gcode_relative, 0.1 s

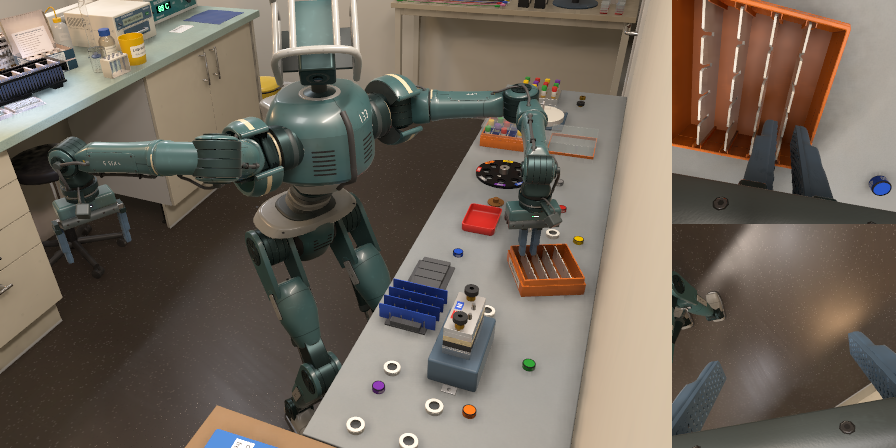R 57 -589 192, 0 0 -100, 0 -100 0, 110. L 509 235 62, 0 1 -100, -58 -81 -1, 14. Base. Camera 1226 -757 915, -70 46 -55, 57 82 -5

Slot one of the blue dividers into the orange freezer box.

T2 G91 G1 X-1.3 Y-4.4 Z12.8 A0.0 B-0.1 C1.0 S13.9
